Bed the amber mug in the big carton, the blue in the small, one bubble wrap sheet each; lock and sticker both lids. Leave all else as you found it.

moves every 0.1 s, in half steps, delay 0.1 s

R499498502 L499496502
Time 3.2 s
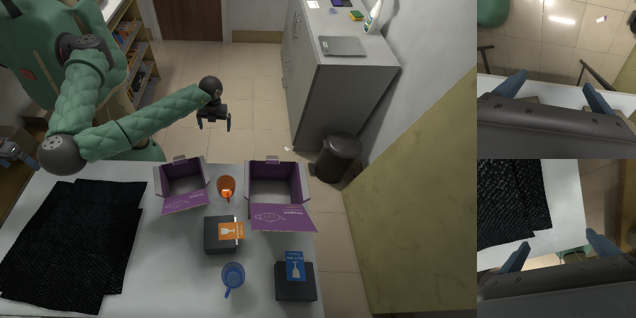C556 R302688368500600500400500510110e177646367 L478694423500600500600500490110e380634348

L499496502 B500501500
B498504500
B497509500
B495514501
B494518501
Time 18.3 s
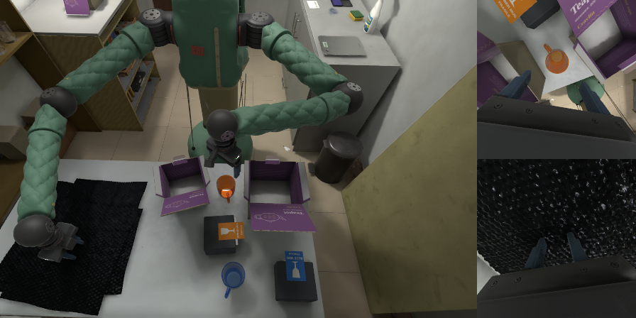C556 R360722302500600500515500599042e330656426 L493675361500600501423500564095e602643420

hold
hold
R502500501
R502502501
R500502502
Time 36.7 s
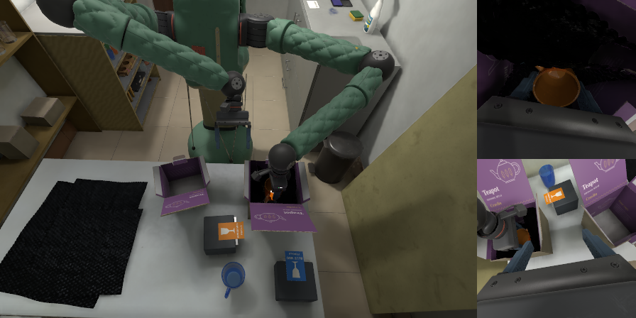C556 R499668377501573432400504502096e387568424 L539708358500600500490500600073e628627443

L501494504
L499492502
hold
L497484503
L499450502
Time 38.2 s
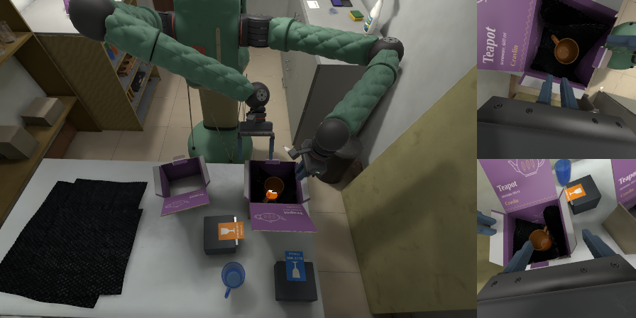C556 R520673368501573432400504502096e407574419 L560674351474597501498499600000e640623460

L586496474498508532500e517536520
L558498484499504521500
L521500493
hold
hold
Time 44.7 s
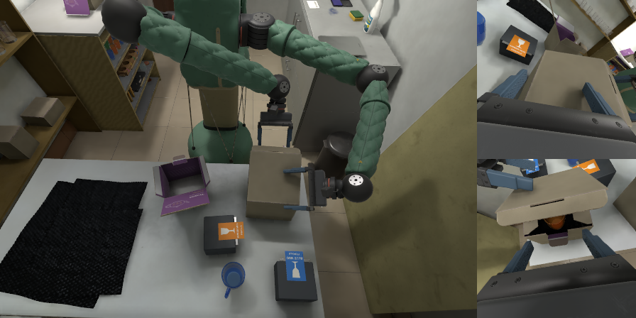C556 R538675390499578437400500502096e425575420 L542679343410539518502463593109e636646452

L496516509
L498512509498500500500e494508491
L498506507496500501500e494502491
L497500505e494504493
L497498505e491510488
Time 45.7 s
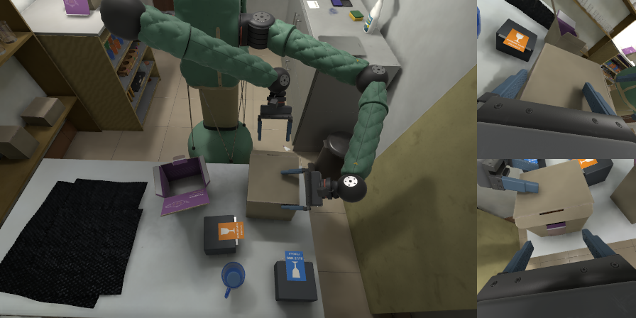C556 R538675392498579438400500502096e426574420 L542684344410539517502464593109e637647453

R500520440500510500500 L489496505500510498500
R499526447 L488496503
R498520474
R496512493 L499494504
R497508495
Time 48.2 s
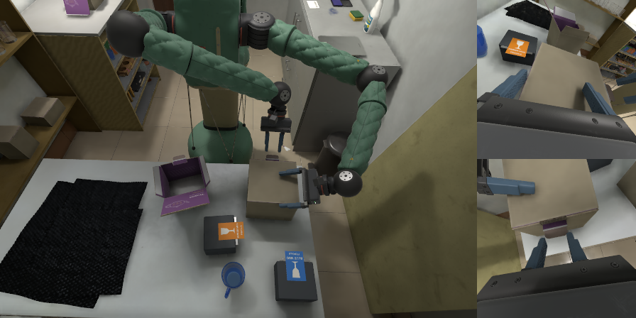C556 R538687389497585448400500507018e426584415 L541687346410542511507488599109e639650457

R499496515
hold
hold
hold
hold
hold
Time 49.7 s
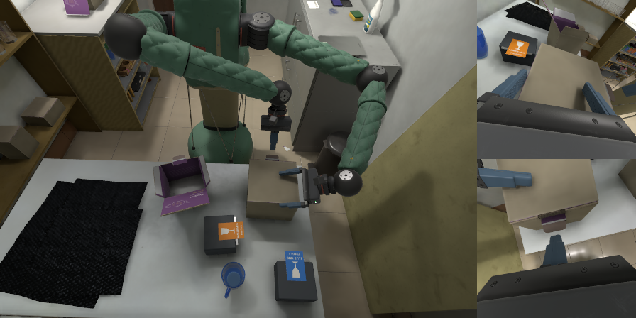C556 R538688391497588453400500507000e425587414 L541687346410542510507489599110e640650457

R498510476502500500500
R497482478510500498500
R497470486520500497500
R496468484528500497500
R495472481534500498500
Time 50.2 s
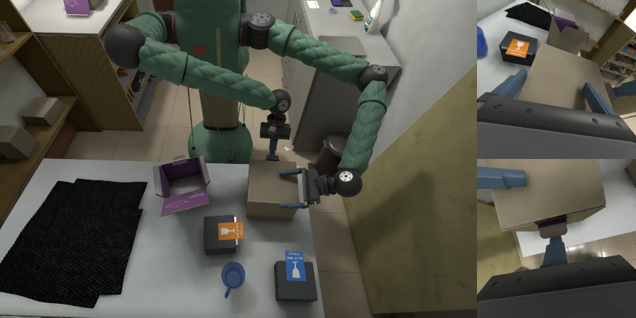C556 R538690386498593464400500507000e420593411 L541687346409541511506488599110e639649457

R496476476536500497500
R498480476534500498500
R497482478526500498500
R498482482516500498500
R498480490508500500500
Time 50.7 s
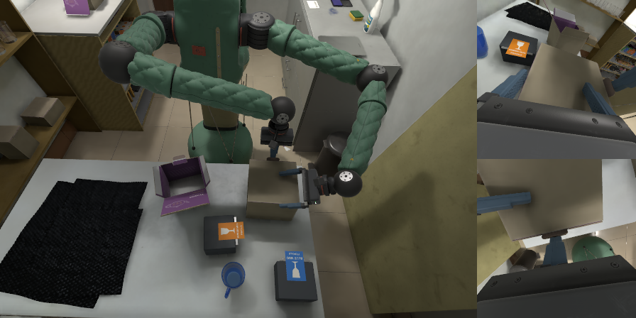C556 R537686380499600491400500506000e416603407 L541687346409541511506488599110e639649457

R499478496502500500500
R498490500
R499506502
R499514502496500501500
R499516502492500500500
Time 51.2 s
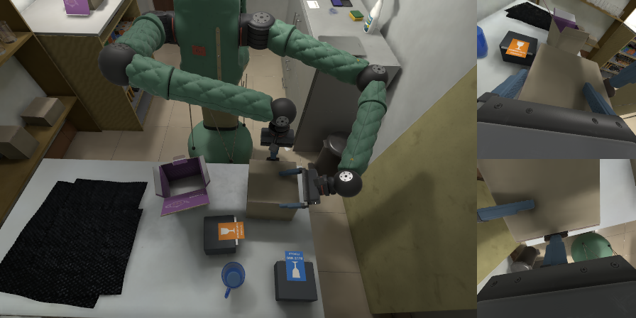C556 R537684379500600493400500507000e416602407 L541687346409541511506488599110e639649457

R498522500490500500500e516506500
R498520499488500501500
R498508499478500501500
R498502500467500502500
R498502500464500503500
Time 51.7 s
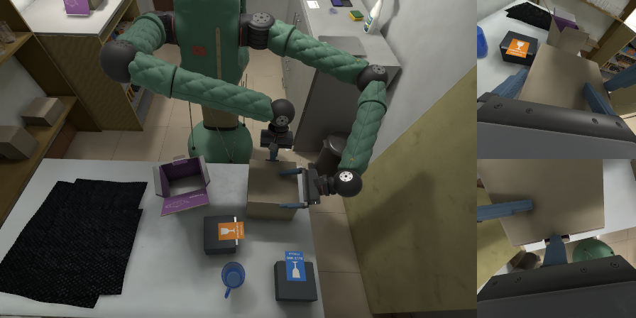C556 R537688378499598482400500507000e417600408 L541687346409541511506488599110e639649457

R498502500464500503500
R498502500462500503500
R498502499464500503500
R498500499476500502500
R497498497486500501500
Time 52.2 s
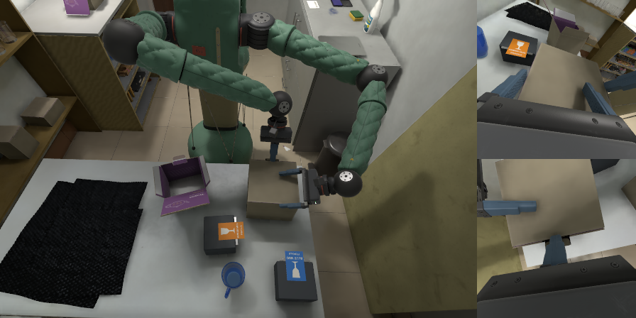C556 R537688378497587450400500506000e424588413 L541687346409541511506488599110e639650457

R497496495
R496496493496500499500
R496494493494500500500
R496494493490500500500
R498492492
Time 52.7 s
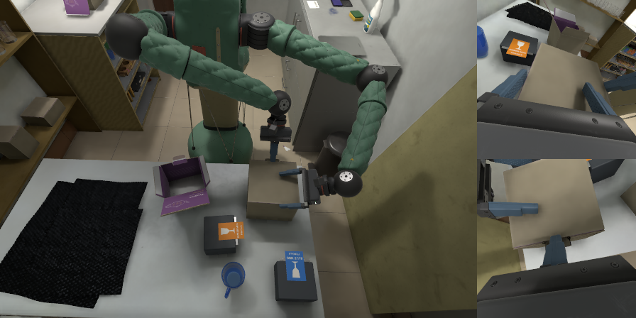C556 R537687377496582443400500506000e426585415 L541687346409541510506488599110e639650457

R497488495494502500500e515500502
R496484501494502500500
R498484517
R503496545504500499500
R503506561510500500500
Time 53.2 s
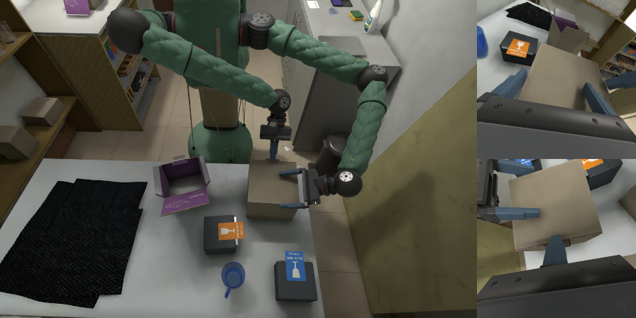C556 R537685378496579439400500507000e427582416 L541687346409541511506488599110e639649457

R501508547508500500500 L497504505
hold
hold
hold
R498516500
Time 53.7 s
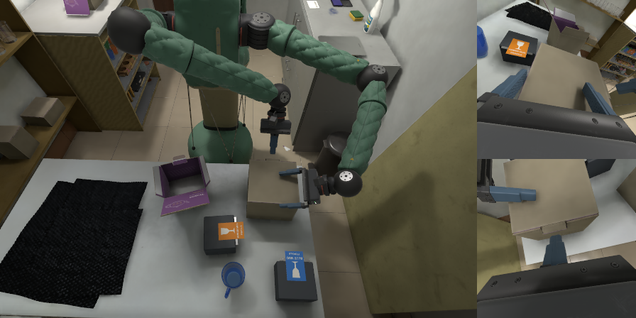C556 R538687385496582443400500507000e427583416 L541687346409541511506488599110e639649457

R497532497500498500500
R497526488
R497504478
R496492474
R496490476
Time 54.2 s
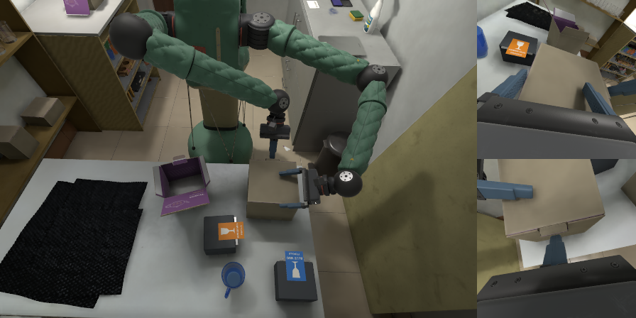C556 R538691383496582443400500506000e428586415 L541687346409541511506488599110e639649457

R498492484
R499494496
R499494513
R499484529 L497502505
R500450535 L496486499
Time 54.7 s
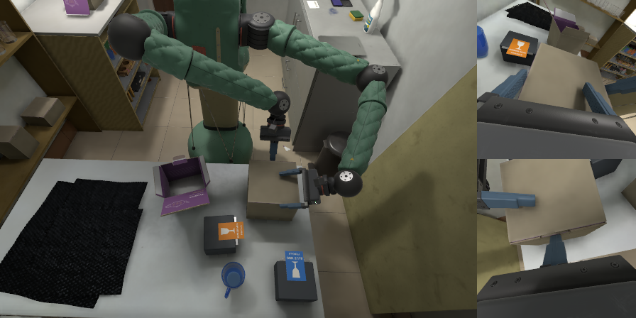C556 R538690381497582443400500506000e427585415 L541687346409541510506488599110e639649457

R499420531e496462517 L497468495
R499434519 L495468495
L496484501
hold
hold
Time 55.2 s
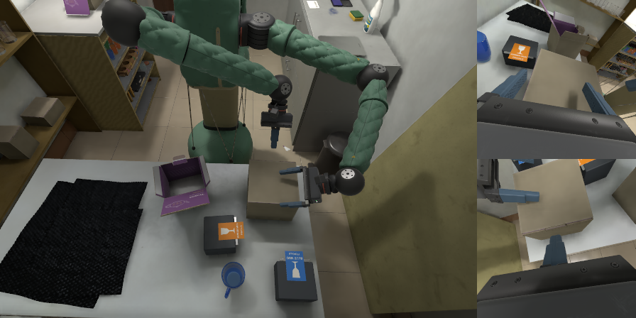C556 R538678386497582443400500506000e425578418 L541683345410542510507490599109e639648456

hold
hold
R497494505
hold
hold
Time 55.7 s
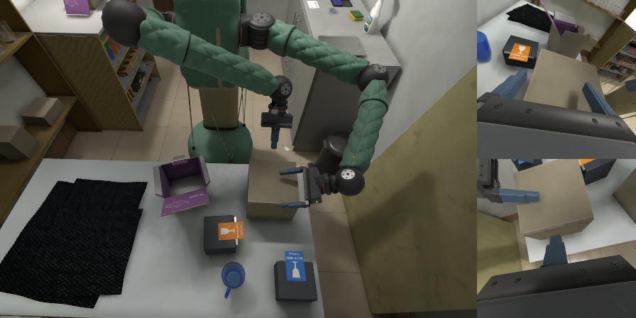C556 R538678386497582443400500506000e425578418 L541683345410542510507490599109e639648456

hold
R457498484504500499540 L493456489500500498490
R415498463510500500540 L488420476501498496500
R390496453512500499540 L472436464507490486500
R390498455512500499519 L467480457515482476500e465464451
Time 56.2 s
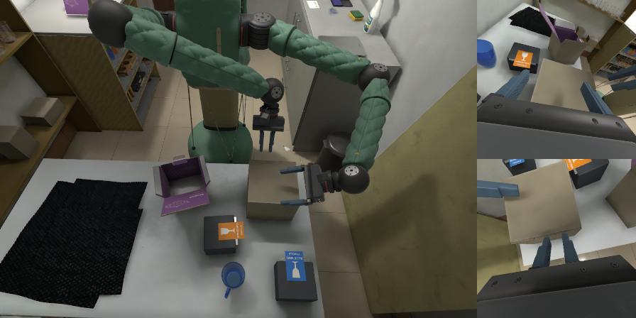C556 R524679380497585447400500506041e410579416 L538673340412546509503488599099e637644452

R398498455510498500500 L466506453518480473500
R398496453511498501500e406518496 L470512452518478471500
R399496457510500500500e412518501 L468518452516478471500
R394492454510500500500 L465514451516476471500
R394492456510500500500 L463514451514474472500
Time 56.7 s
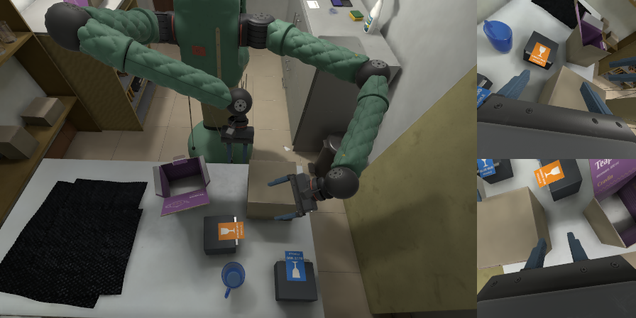C556 R497678367498590456400500505042e383581417 L530677327425566502479474594099e627633441

R396490456508500500500 L463514449512472472500
R398490455508500500500 L463514449512472472500
R398488455508500500500e427524512 L465514449512472472500
R399488457508500500500e434522514 L467514449510472473500
R399486457508498500500e435524514 L467514450508470475500e419466446
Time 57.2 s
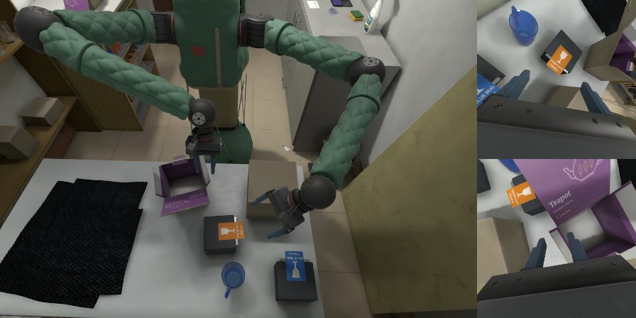C556 R473676356498593463400500504042e364585421 L521681314442581494453472584099e615625431

R396490454510498500500e437532513 L465514451506470476500
R396492454510500500500 L465512449504470474500
R396498456509500502500 L465514449504468474500
R399500457508500500500 L465510451504468476500
R396504456508500500500e457536509 L467512450502468477500
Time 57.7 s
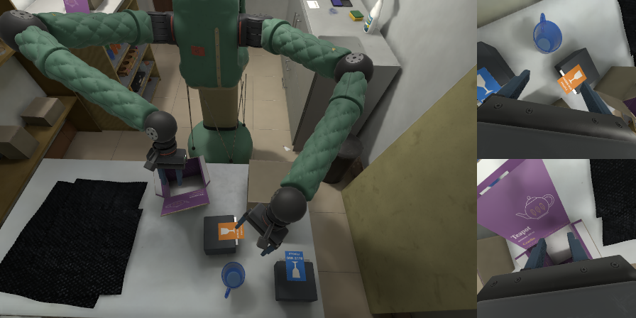C556 R444676342498596472400499503042e343591428 L512686299466593486424482563099e592613417

R396506456510500500500e465534507 L467510450501468477500
R396512456510498500500e470538503 L468512452499466478500
R398516455508498500500 L468520454499468478500
R401522457508500500500 L471542458500476482500
R403526458508500500500 L476560463499484488500
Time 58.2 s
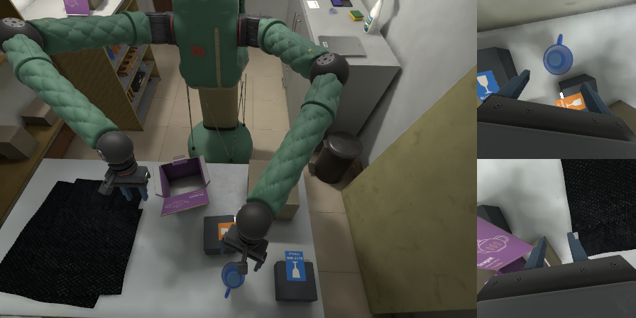C556 R417680330499598480400500502042e332599432 L504692285489597480408498539099e568610407

R406536460510500500500 L488546478
R407540457511498501500e499546486
R410542462509498502500e505546480 L505496503
R410544462508500500500e509550477
R413554464510500500500
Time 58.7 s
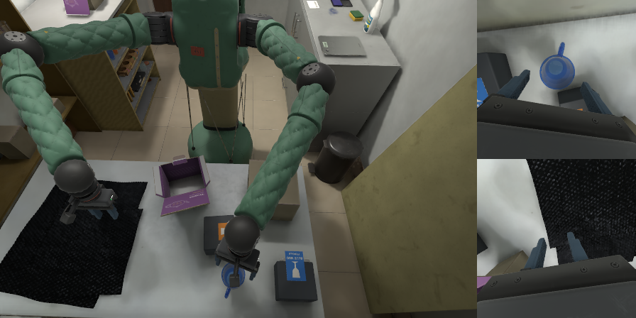C556 R392691319500599490400500501042e327609432 L502698282492597479407500536099e564613405

R414558461510500500500
R414560461509500502500
R417558465509498502500
R429564470508498500500
R445570477506500500500
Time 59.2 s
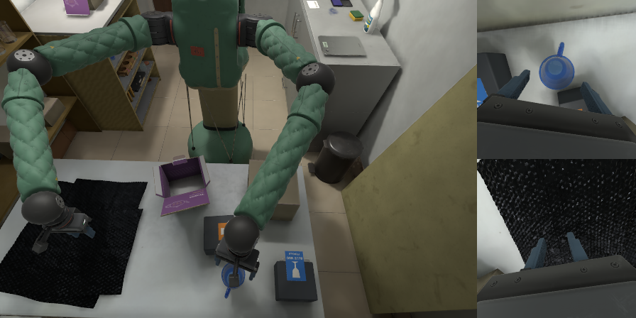C556 R370708309500600499400500500042e329622427 L502698282492597479407500537099e564614405

R466576486e537564466
R486572493e536552470
R496546499
hold
hold
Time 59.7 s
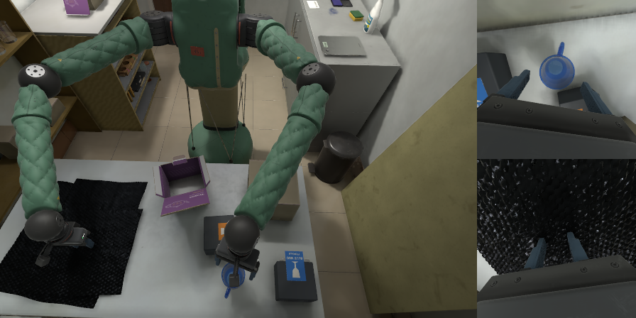C556 R365723306500600501400500500042e331630425 L502698282492597479407500537099e564613405

R503494503
hold
L500498502
R502496501 L502498501
R506496500 L504498501
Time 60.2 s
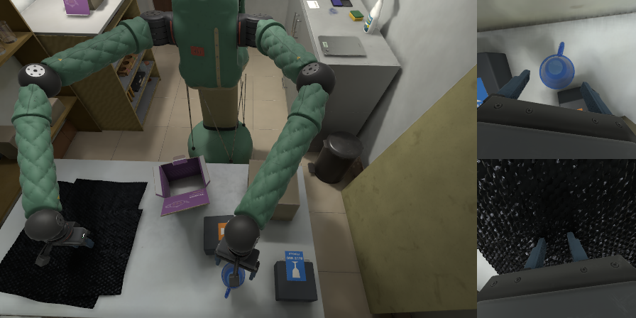C556 R365723306500600500400500500042e331630424 L502698282492597479407500537099e564614405

hold
hold
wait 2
R500498502
R500500502
R503502503
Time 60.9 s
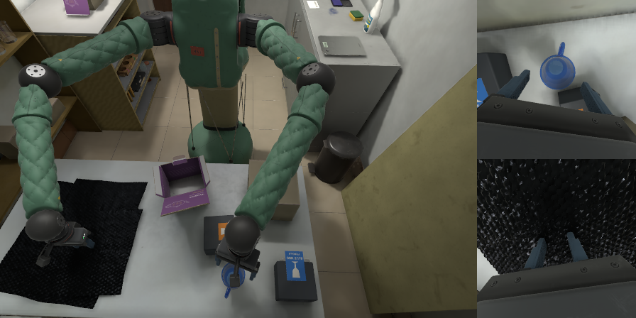C556 R365723306500600500400500500042e332630424 L502699282492597479407500537099e564614405

R503502503
hold
R500500502500500500490
R500500502500500500490
R501502504500500500490
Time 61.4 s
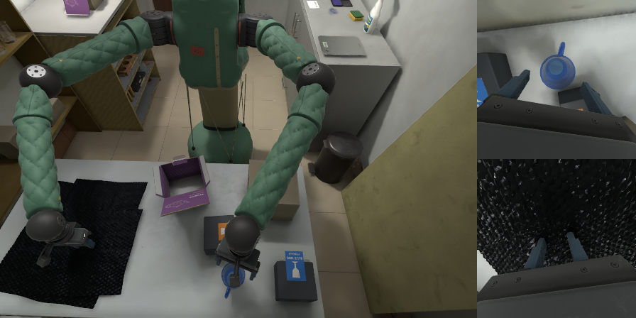C556 R365723306500600500400500500039e332630424 L502699282492597479407500537099e564614405

R501502504500500500490
R501500504500500500490
R501500504500500500490
R503502503500500500490
R502502501500500500490
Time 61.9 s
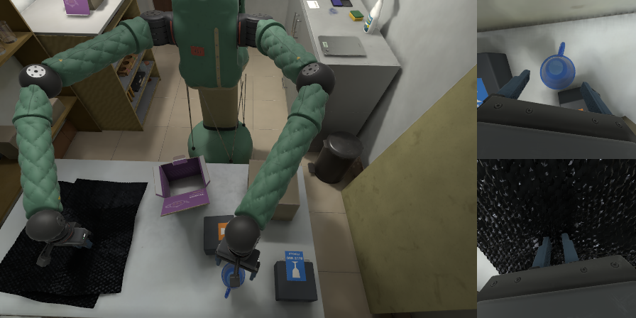C556 R365723306500600500400500500014e332630424 L502699282492597479407500537099e564614405

R500500502500500502493
R501500504500500502493
hold
R501502504
hold
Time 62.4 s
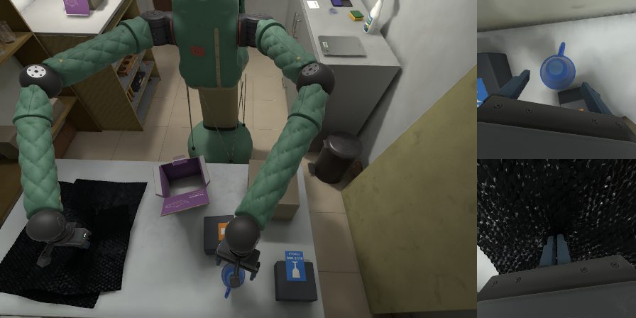C556 R366723306500600500400500500006e332630424 L502699282492597479407500537099e564614405

R501500504500500500490
hold
hold
R501502504
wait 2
R501482504 L497520497
R501458504 L493544489
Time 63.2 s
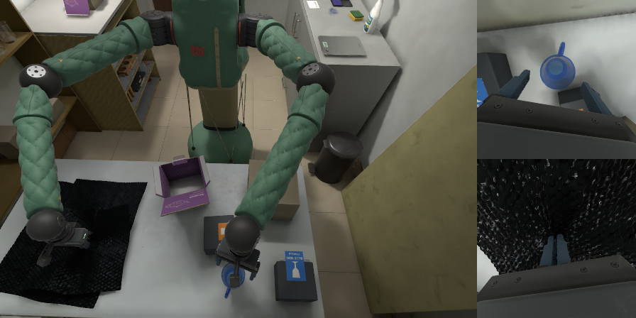C556 R366723306500600500400500500005e332630424 L502699282492597479407500537099e563615405

R500424502 L493556487
R502394501 L493552489500498500469
R502376501e519458493 L499534494
R503378505 L500516500
R504380509
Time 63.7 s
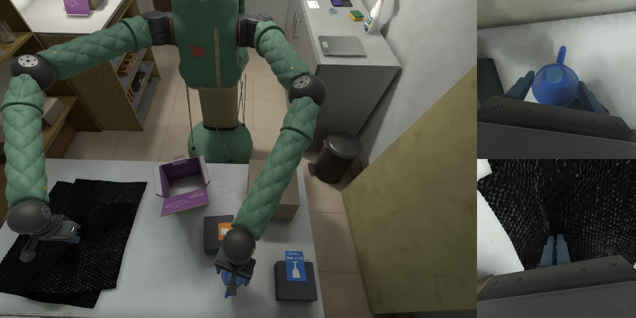C556 R365701306500600500400500500005e330618427 L500711279492598479407500536073e559623402

R505384519 L500502502
R507392537502506500500 L500502500500500500495
R510398557502514500500e484456527
R513416577500522500500e472456536
R517426593500528500500e464462544 L501498504
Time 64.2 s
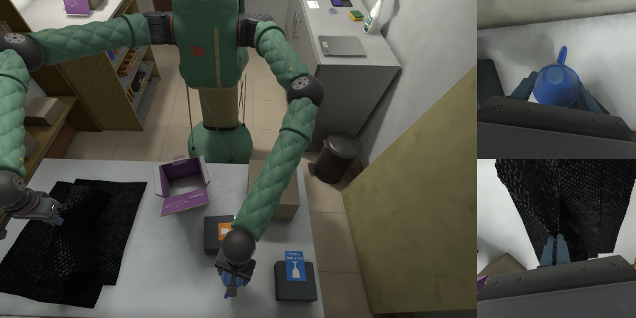C556 R367673315500600500400500507005e322604437 L500711278492598479407500536073e558623402

R519436602502530500500e459470549 L501484506e474512494
R520442604502530500500e463474548 L502460508
R520446606502530500500e463476550 L505422513
R521446608502532500500e465480550 L507398521500502500500
R524450607502530500500e470484545 L507404527500514498500
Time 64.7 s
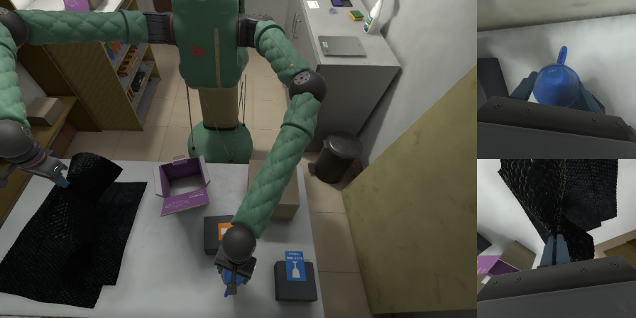C556 R371659341500600500405500532005e309595455 L501702280492598479407500536073e561614404

R527452609500530500500e470486547 L505424528501528498500
R530460606502528500500e474488544 L502442526503534497500
R533464607502528500500e476488543 L500444525503538495500
R538470610502528500500e479488540 L501446529503538495500
R540476612502528500500e479494538 L501444531503538495500
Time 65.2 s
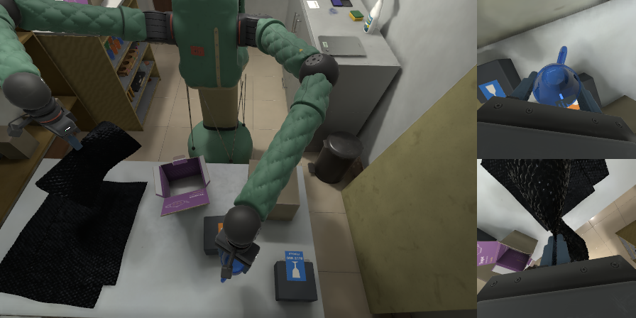C556 R378648368500600500417500555005e299590471 L501684287490598483420502560073e566606408

R546482610502528500500e483496531 L501442531503538497500
R549488607502528500500e488494526 L499444529503538497500
R553494606502526500500e493492520 L501446529503538495500
R557498605502526500500e496490516 L503446528503538495500
R562504602502526500500e500488508 L501444531503538495500
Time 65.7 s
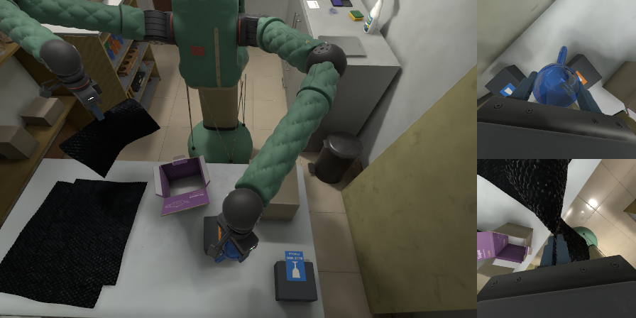C556 R388645394500600500430500572005e295589480 L501672293490599489442503581073e569602410

R570506598500528500500e510482498 L502448533503538497500
R578510592500528500500e521474485 L500448535503538497500
R586508582502526500500e532464471 L501448537503536495500
R596506573501528498500e548454459 L500448543503538495500
R602502563501530498500e560446450 L501452547503538497500
